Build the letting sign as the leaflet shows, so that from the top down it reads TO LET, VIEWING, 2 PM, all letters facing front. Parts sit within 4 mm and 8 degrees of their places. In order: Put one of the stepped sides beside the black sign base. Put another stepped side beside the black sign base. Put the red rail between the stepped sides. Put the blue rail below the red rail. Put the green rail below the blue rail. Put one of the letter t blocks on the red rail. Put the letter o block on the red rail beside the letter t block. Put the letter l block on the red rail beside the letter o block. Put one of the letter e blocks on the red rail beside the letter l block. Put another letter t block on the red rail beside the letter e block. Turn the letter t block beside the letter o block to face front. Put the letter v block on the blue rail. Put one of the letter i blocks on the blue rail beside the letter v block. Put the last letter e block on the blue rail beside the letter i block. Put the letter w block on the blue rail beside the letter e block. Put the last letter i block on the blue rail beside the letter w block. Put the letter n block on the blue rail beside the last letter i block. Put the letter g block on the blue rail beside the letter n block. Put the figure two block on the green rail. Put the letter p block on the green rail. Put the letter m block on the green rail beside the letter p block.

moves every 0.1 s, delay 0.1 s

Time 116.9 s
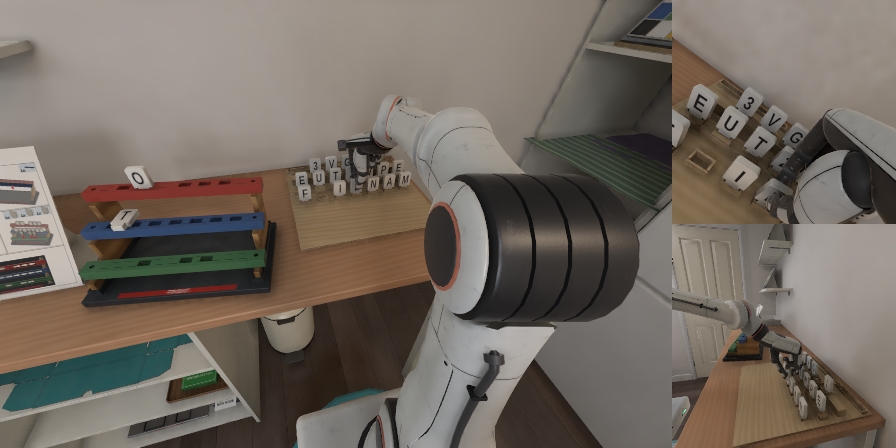C542 R521609427497599512475488596000t521552676i523581678m509562601r486557590l470556581e536535286

R500497499m500500496r499500496l500501497
R500488499m500500496r499501496l500501497
R499477499
R494464495500501500500m500500496r500501497l500501497
R486457491
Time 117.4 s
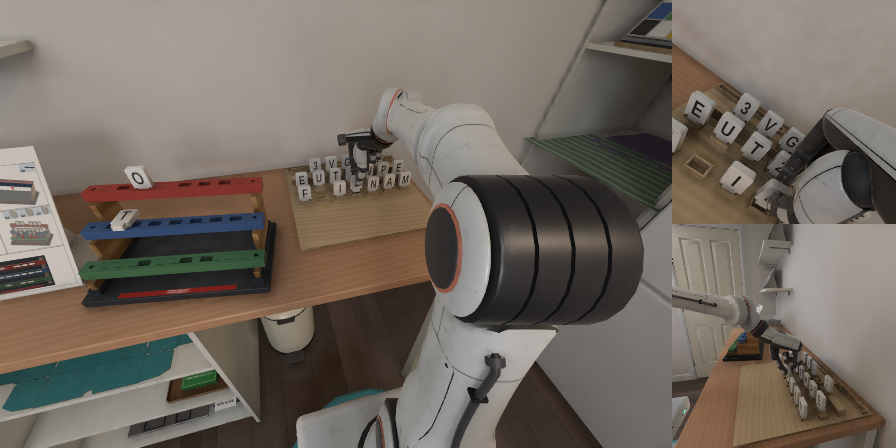C542 R520602427497599512475488596000t521552677i523581678m509563594r486558584l469558576e536534285

R474458485500501500500m500501498r500502498
R464466480500502500500
R458474477500502500500
R454478475
R453482474499501500500
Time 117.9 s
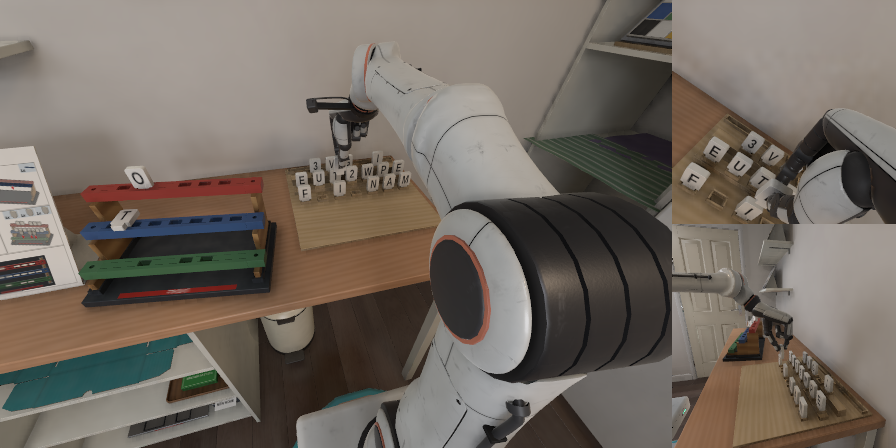C542 R503583417497599513479487597000t521552677i523581678m509564592r486560581l469559574e536533276

R453482473499502501500
R453481473500502501500
R454480475500502500500
R453480475
R454480474499501501500
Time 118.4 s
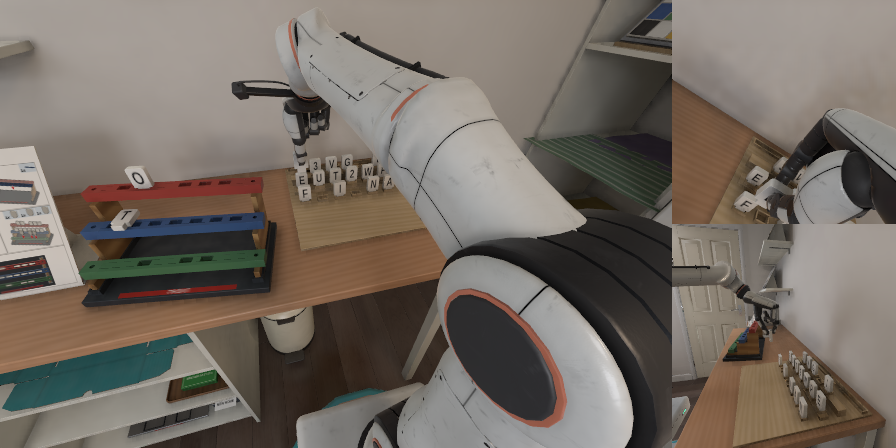C542 R478573403498599513483487598000t521552677i523581678m509564592r486560581l469559574e536533273

R454481474499502501500
R454482475
R452484474499501500500
R453485474499501500500
R454487474499501501500
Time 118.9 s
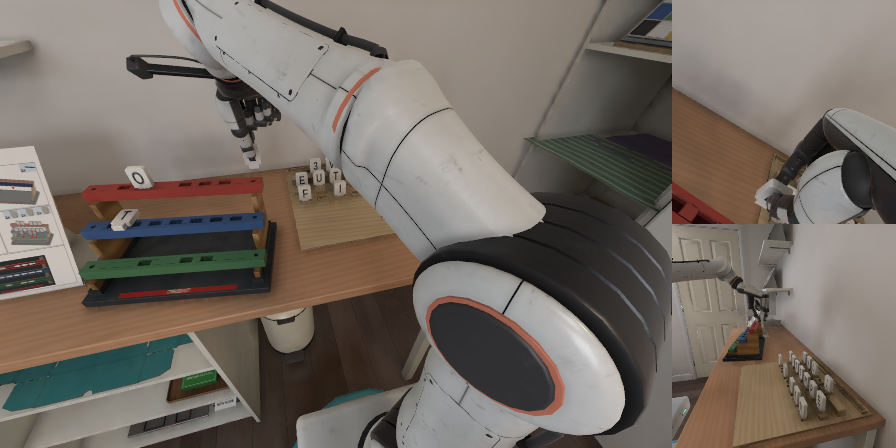C542 R452563389498599513487486598000t521552677i523581678m509564592r486560581l469559574e531534277

R454489474499501501500
R453492474499501500500
R456497476499501500500
R469506483
R482513490
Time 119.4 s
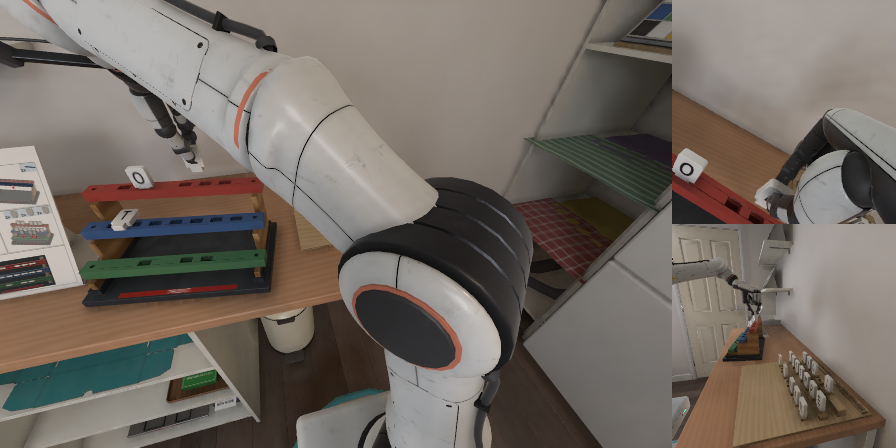C542 R428559375498599513490486599000t521552677i523581678m509564592r486560581l469559574e519536282

R494510496
R499504498499500501500
hold
R501499500
hold
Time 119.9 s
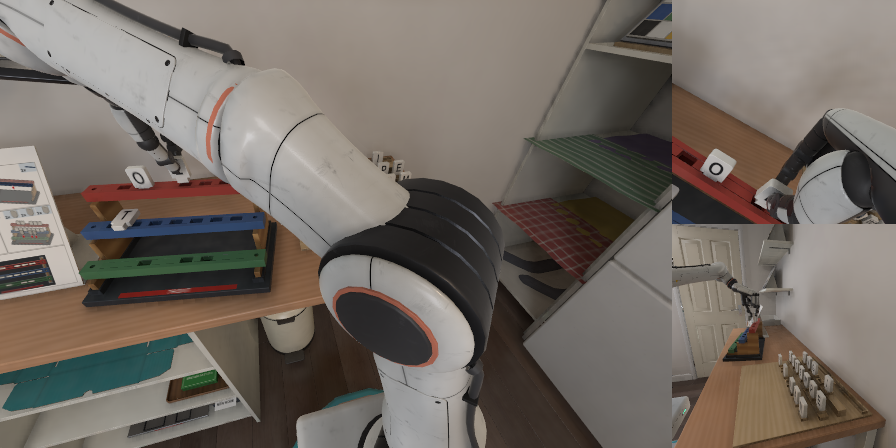C542 R424563373498599512490487599000t521552677i523581678m509564592r486560581l469559574e519536282

R501501501498501500500
R500503503497502500500
R499505503497501500500
R500505501498501500500
R501504500
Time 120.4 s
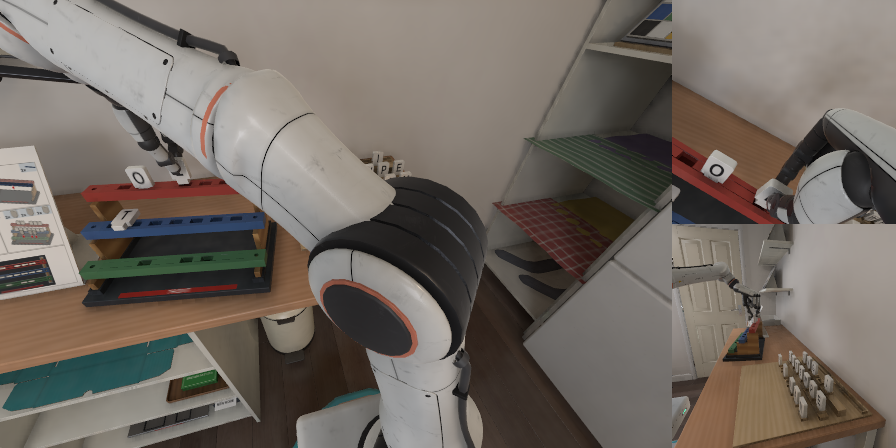C542 R424565374498600509492491599000t521552677i523581678m509564592r486560581l469559574e516537284

R502504500
R502505500
R501505500
R501504499
R501502499
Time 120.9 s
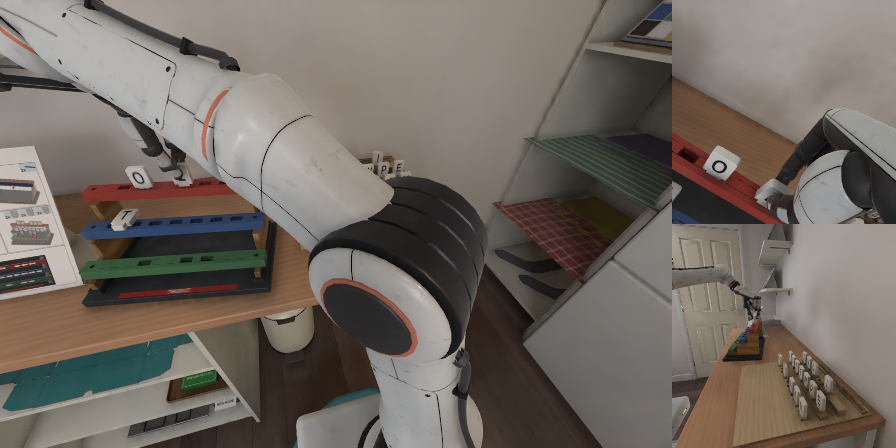C542 R424568374498600508492492599000t521552677i523581678m509564592r486560581l469559574e517536284

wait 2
Rt501504499i501497499
Rt500501500i500499500
R501499500t500499500i500501500
Rt500498500i500501500
Rt500498500i500502500
R502497499t500497500i499503500
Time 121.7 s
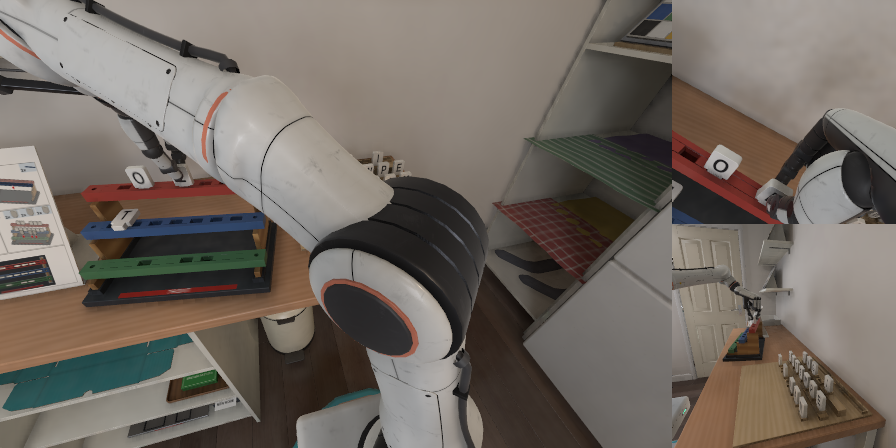C542 R424568374498600508492492599002t521550677i523583678m509564592r486560581l469559574e517536284

R502489498
R503479500t500498500i499502500m500500503r500498503l501498503
R511476508500499500500m500502505r500498506l501497504
R521480519500498499500i500501500m500498509r500499505l501497505
R530491528500498500500m499499506r500500503l501498504
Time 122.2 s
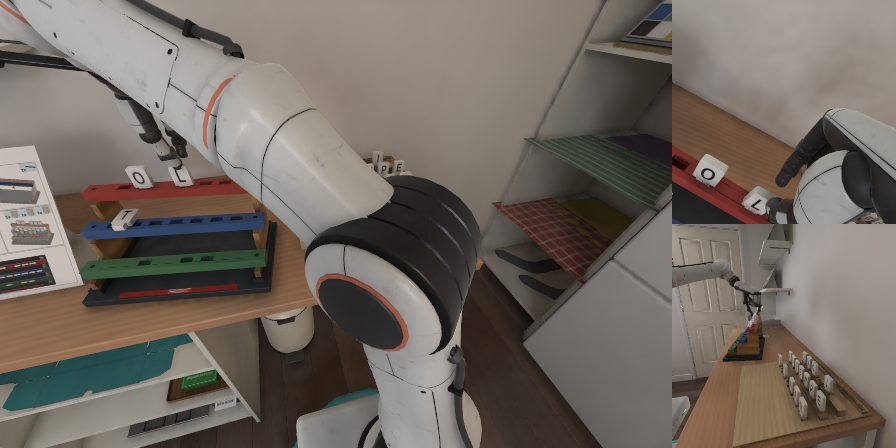C542 R427560377498600509491491599006t521547677i522585678m509564596r486558586l470556578e516537285

R535503534501498500500m499500503r500500503l500500502
R536512535501497500500m499500503r500500503l500500503
R536517534501497500500m500500503r500500503
R534521532501498500500r500500503l501500503
R533524531502498501500m500500502r500500503
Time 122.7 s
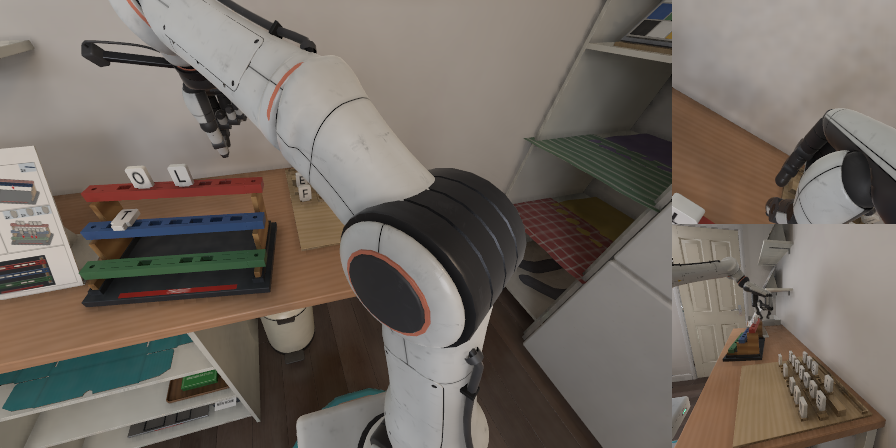C542 R446566397499600508486492599005t521547677i522586678m509563603r486558591l470555583e523536286

R532526531502497501500m500499502l500501502
R532527531502497500500r500499502
R532527530502497500500l500500501
R532526530502497500500
R534524532502498500500
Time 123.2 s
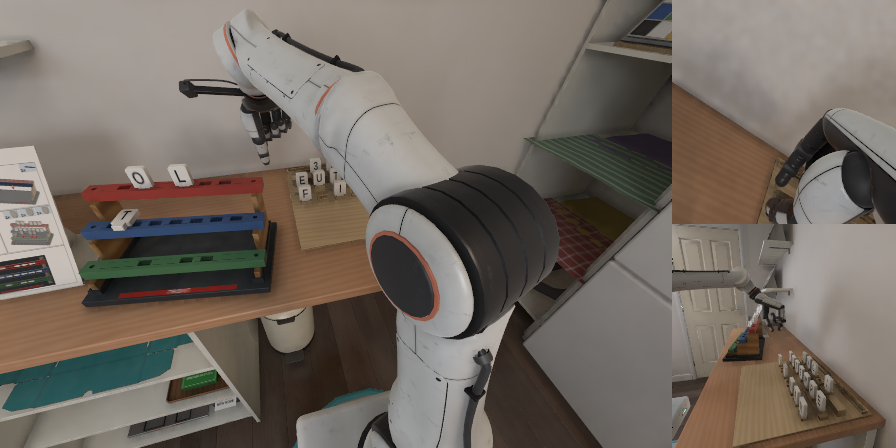C542 R463581414498599510479490597005t521547677i522586678m509562605r486557594l470555585e527535288

R533523532502498501500
R532524530502498501500
R528525527502498500500
R519523518
R512520510501499500500
